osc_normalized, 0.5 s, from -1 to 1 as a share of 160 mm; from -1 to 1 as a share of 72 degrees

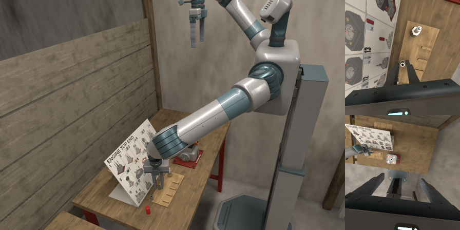R 438 -60 705, 0 0 -100, 0 -100 0, 128. L 519 381 33, 0 0 -100, -93 -37 0, 25. Base. Camera 50 1110 977, 38 -78 -50, -91 -40 -6

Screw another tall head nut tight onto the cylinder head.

[0.000, 0.000, 0.000, 0.000, 0.000, 0.000, -1.00, 0.000, 0.000, 0.002, 0.000, 0.000, 0.000, 1.00, 0.000, 0.000, 0.000]
